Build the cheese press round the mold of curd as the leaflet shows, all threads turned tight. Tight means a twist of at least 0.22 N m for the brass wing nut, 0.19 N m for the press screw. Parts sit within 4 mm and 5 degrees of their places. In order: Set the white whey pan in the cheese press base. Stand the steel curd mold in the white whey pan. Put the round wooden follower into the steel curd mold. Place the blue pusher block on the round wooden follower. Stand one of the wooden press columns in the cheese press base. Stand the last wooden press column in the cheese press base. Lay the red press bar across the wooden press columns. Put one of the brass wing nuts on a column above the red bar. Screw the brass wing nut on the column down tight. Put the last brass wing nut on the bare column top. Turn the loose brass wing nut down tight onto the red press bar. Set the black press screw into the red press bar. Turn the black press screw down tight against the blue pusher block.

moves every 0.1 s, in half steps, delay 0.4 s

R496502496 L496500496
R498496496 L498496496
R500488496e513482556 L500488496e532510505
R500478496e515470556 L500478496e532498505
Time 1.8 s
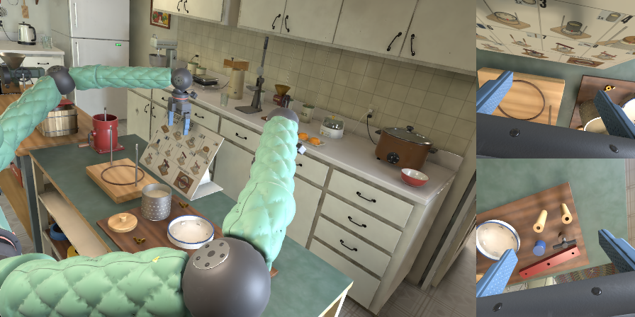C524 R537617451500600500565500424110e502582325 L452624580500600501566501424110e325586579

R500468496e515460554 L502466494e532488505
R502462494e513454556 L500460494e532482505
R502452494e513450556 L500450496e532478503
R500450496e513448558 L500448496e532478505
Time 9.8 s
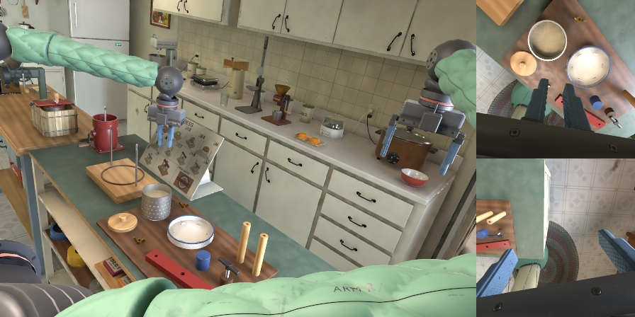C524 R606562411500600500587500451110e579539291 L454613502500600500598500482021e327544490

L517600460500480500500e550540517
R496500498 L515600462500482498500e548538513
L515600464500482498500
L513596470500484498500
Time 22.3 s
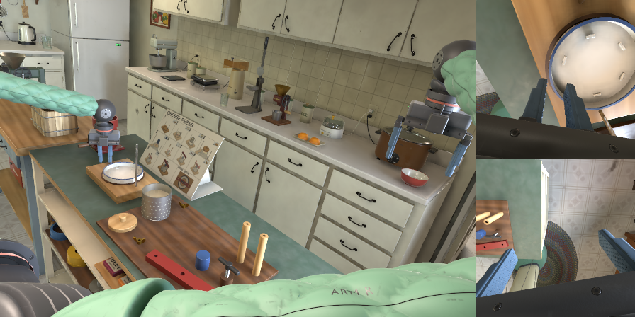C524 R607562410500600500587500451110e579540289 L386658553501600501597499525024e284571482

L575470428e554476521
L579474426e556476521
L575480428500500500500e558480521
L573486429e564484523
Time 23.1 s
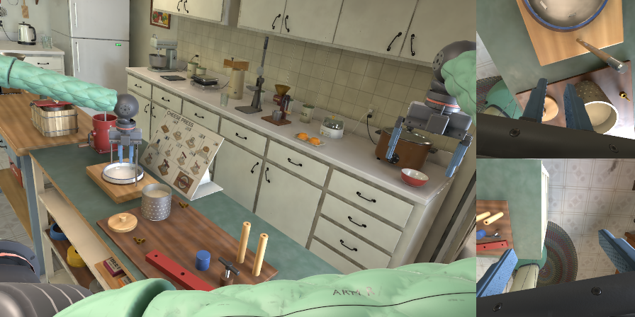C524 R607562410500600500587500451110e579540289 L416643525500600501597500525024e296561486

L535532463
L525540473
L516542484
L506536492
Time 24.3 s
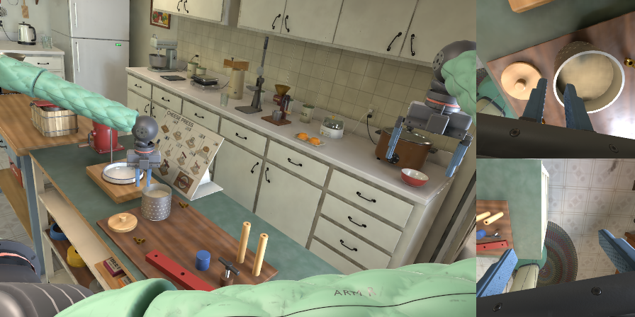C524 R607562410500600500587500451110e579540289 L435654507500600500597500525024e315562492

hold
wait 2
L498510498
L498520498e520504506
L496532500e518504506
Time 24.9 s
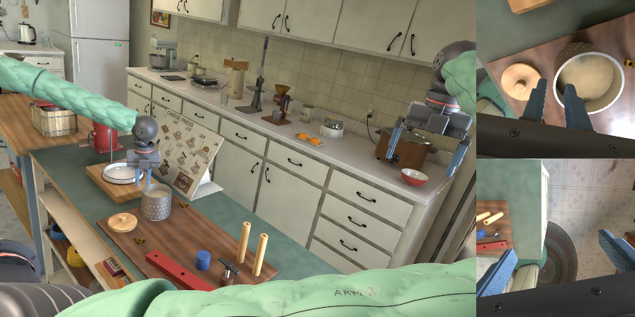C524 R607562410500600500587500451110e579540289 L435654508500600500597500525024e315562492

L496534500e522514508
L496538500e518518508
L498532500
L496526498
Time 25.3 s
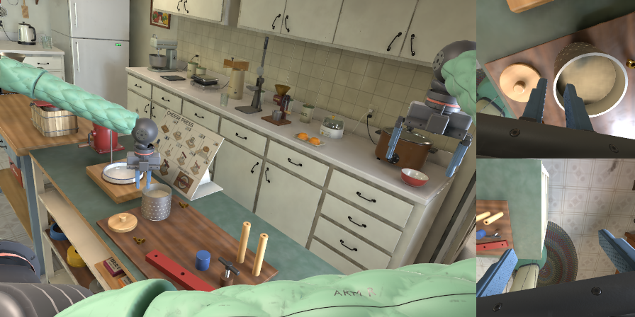C524 R607562410500600500587500451110e579540289 L435657507500600500597500525024e315563492

L498516498
L498510498
hold
hold
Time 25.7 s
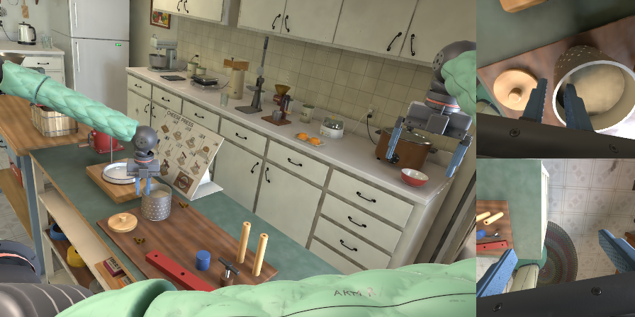C524 R607562410500600500587500451110e579540289 L435664508500600500597500525024e316565493

hold
L498500500500500500476
hold
hold
hold
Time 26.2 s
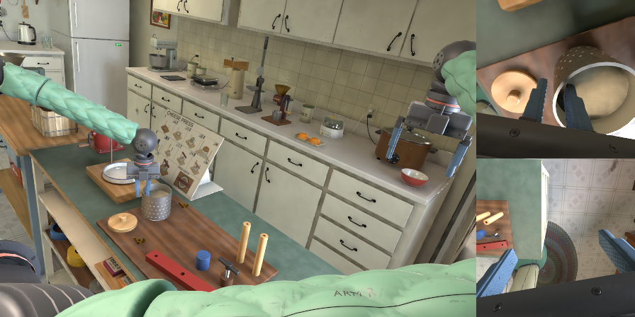C524 R607562410500600500587500451110e579540289 L435666507500600500597500525024e317567493

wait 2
L496494498
L496480498
L498456500
L498430500502500498500e498470494
L494408500e492462490
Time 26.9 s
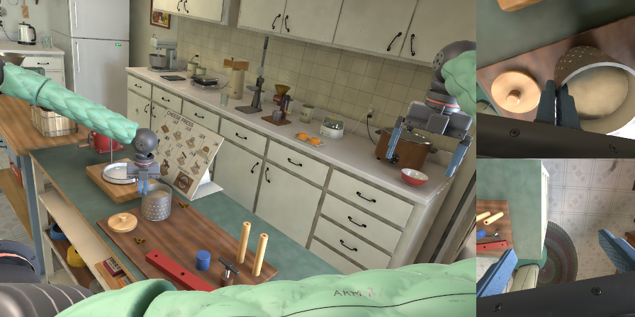C524 R607562410500600500587500451110e579540289 L435666508500600500597500525004e317567493

L492392504e490460488
L488388510e484462486
L484392516e486464486
L480398520e484468486
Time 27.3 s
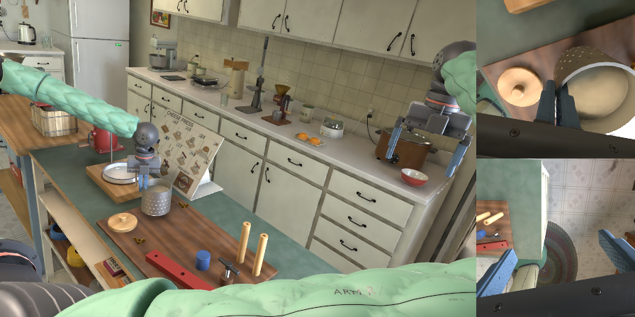C524 R608562410500600500587500451110e579540289 L435658508498600499597502525004e316563493

L478404524e486470486
L473410529e484472486
L467414535e482476486
L461422539e482482488
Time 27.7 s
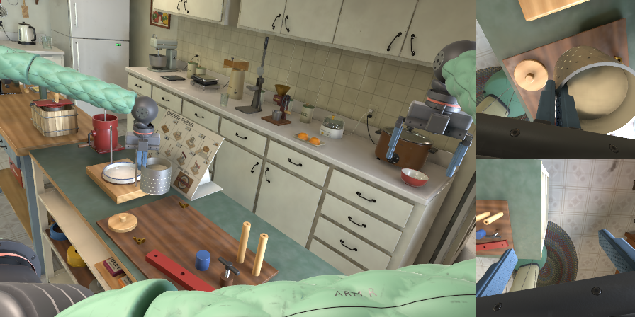C524 R607562410500600500587500451110e579540289 L433636509498600500597502525004e311554489

L457434543e482486488
L453444547e484492490
L453454549e488498494
L453464551e488502496
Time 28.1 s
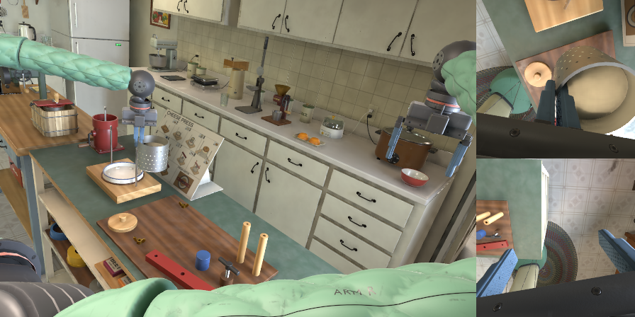C524 R607562410500600500587500451110e579540289 L427617516498600500597502525004e305548486

L449472553e488502496
L447480553e488506496
L445484555e490508498
L445496555e492512500
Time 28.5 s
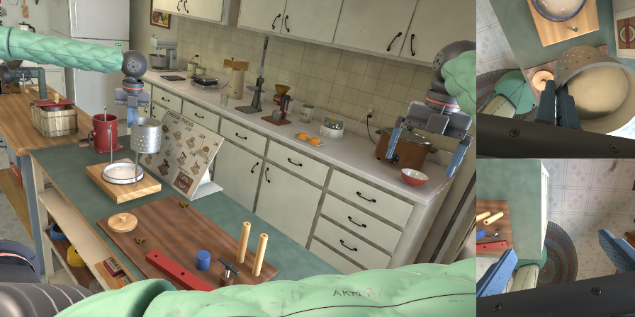C524 R607562410500600500587500451110e579540289 L418605525498600500597502525004e299547483

L447506555e494514502
L449518553e496518504
L453528549e500518506
L459540541e502520508
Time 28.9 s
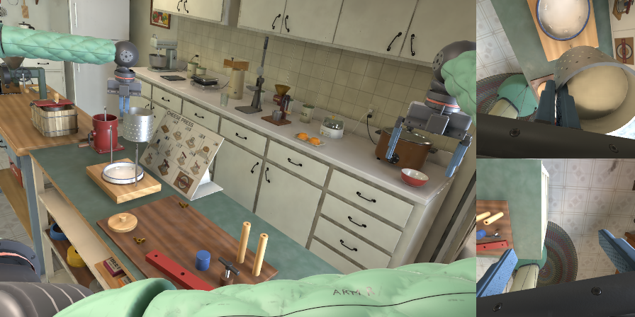C524 R607562410500600500587500451110e579540289 L408601537498600500597502525004e294548481

L467548535e504520508
L471558529e504528510
L473568527e508528512
L478576520e508530512
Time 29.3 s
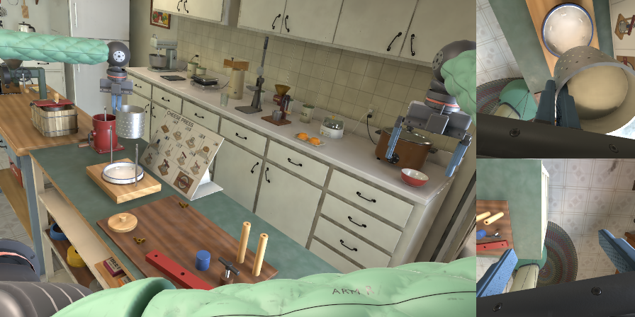C524 R607562410500600500587500451110e579540289 L397605549499600500597501525004e290551480

L482582516e512530514
L486586510e512532514
L490584506e516532516
L494578502e518530516
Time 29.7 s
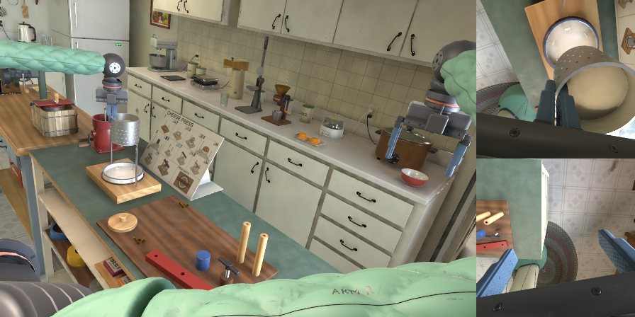C524 R607562410500600500587500451110e579540289 L391618556499600500597501525004e288557481

L498564500e518524514
L500548500e518516512
L500532498e516512510
L498516498e514506508
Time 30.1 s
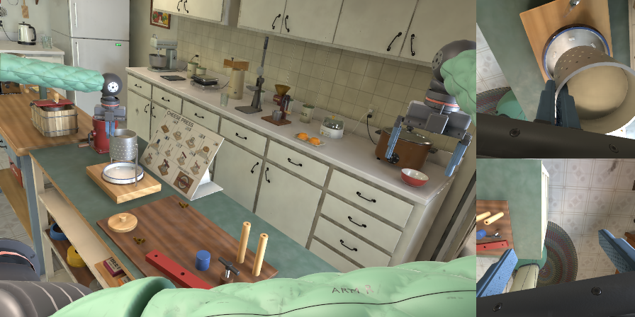C524 R607562410500600500587500451110e579540289 L388637559498600500597502525004e288564483

hold
hold
L500494498502500496500
hold
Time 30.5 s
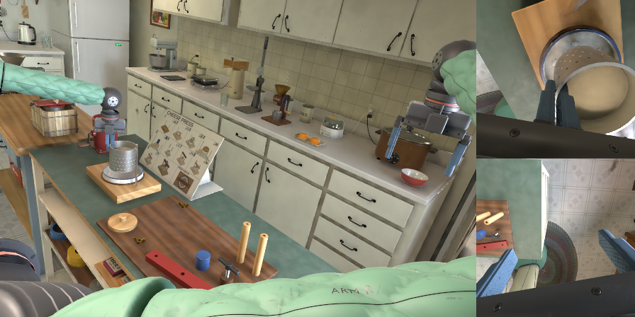C524 R607562410500600500587500451110e579540289 L388649560498600500597502525004e289568484

L500496498
L500500496
L502504496500500496500
L502506498
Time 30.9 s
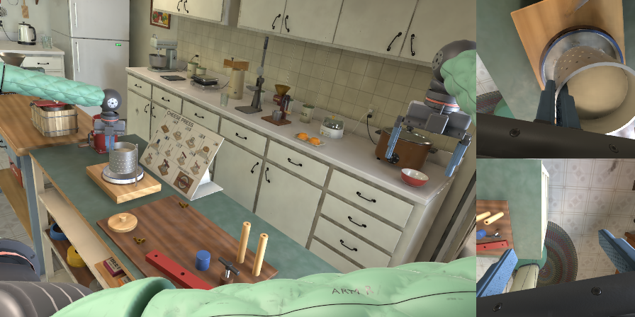C524 R607562410500600500587500451110e579540289 L388650560499600500597501525004e289568484

L500506498502500496500
L500506498502500496500
L500506496
L500506498500500496500
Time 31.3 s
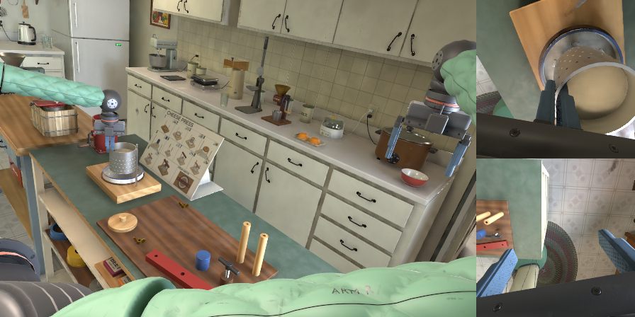C524 R607562410500600500587500451110e579540289 L388651560500600500597500525004e289568484

L500508498
L500508498
L500508496
L500506498
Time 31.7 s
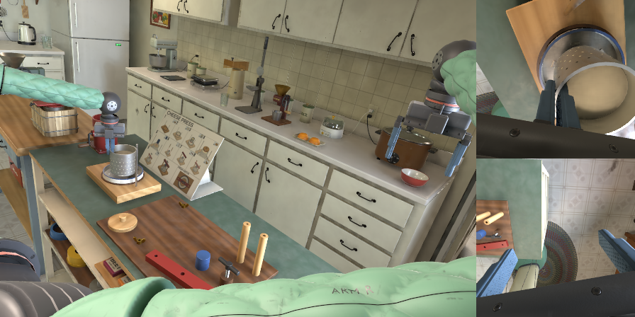C524 R607562410500600500587500451110e579540289 L388653560500600500597500525004e289570484

L500506498
L500506498502500496500
hold
hold
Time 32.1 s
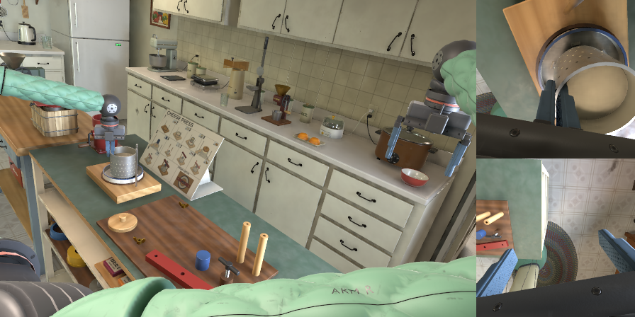C524 R607562410500600500587500451110e579540289 L388656560501600500597499525004e289571484

hold
L500502498500500500540
hold
hold
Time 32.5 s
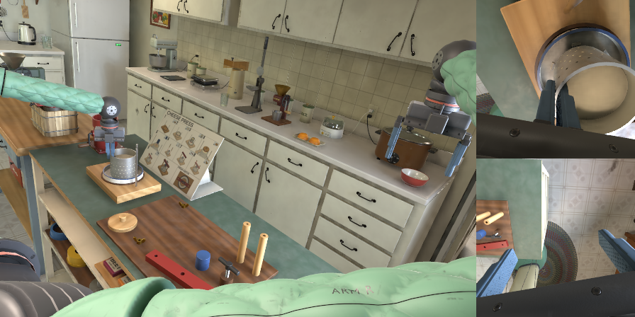C524 R607562410500600500587500451110e579540289 L388658559501600500597499525004e289572484

hold
hold
hold
hold
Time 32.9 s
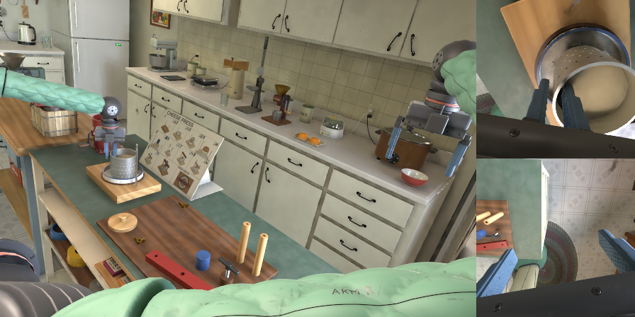C524 R607562410500600500587500451110e579540289 L389657559501600500597499525030e290571485

L498490498
L498474498e516484506
L500458496
L502450492
L510454476
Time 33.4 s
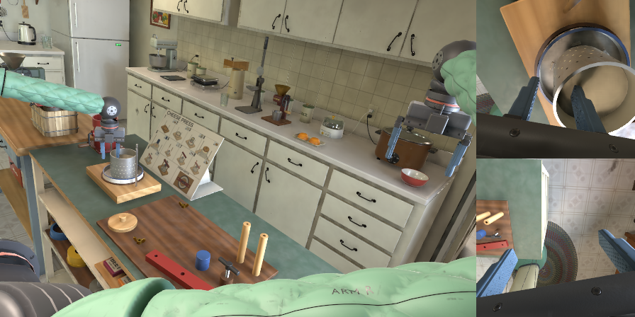C524 R607562410500600500587500451110e579540289 L388658559501600500597499525044e289572484

L519470456
L531486431
L540498415e508488502
L546510403e516488506
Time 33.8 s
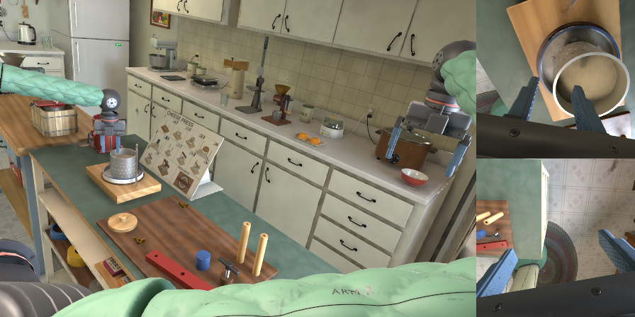C524 R607562410500600500587500451110e579540289 L389648558501600501597498525044e288568483

L548518399e522492510
L546524399498500502500e522498512
L546526401e526498513
L546530401e532498515
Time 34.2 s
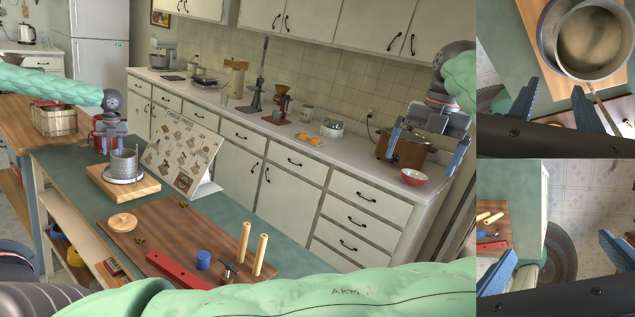C524 R607562410500600500587500451110e579540289 L396646543501600501597498525044e287566482

L548530399e536498517
L548532401e540498519
L546536401e546500521
L542540409e552506523
